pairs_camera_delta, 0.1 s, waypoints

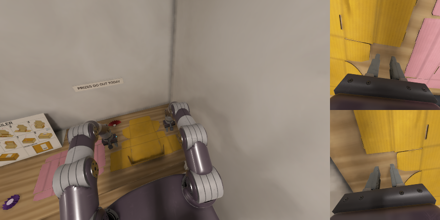R 35 175 987, 0 70 71, -94 25 -25, 30. L -406 285 878, 0 70 71, -94 24 -24, 30. Base. Camera 863, 0 -71 -71

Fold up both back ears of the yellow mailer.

R: position x=-5 y=+7 z=+4 grip=-30 | L: position x=+6 y=+2 z=+8 rotation rx=+0.0 ry=+0.1 rz=+0.1 grip=-30 | base forward=+0 left=+0 turn_left=+0.0
